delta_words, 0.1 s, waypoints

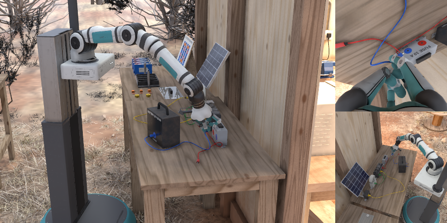R 183 781 1937, 28 93 25, 89 -34 29, 31, tips 0 32 91, 8 -7 149, 3 10 150, -16 22 108, 18 6 106. Base. Camera 897, 0 33 94, 100 1 0

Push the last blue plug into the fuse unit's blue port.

R right 11 down 5 near 5 tipaway 7 cw 15 tipright 2 close 14t500496510i498505499m500495498r500500500l505502485 B500501500
